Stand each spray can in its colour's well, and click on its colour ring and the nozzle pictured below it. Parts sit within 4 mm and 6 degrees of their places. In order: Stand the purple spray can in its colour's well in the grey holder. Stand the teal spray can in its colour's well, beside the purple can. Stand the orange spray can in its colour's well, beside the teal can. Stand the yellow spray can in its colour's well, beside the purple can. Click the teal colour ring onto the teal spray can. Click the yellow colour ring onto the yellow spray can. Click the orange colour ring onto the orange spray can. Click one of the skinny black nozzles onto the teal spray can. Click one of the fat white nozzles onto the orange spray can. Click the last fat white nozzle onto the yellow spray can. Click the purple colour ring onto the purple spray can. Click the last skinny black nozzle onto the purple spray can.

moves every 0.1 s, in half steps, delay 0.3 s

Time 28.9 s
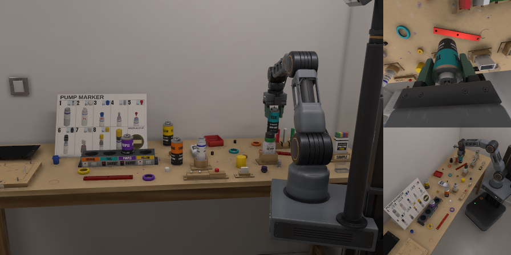C517 R597612679500600500599500511051e600540597

hold
R500500500
hold
R500500500
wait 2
B502500501
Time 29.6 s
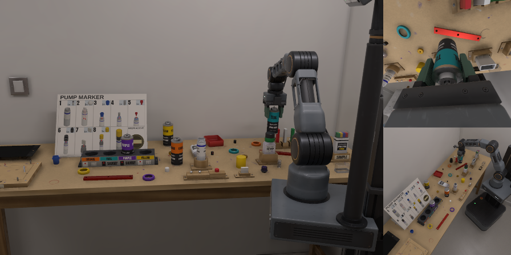C517 R597612679500600500599500511051e600540597

B510500503
B521500507
B532500511
B542500514
B551501517
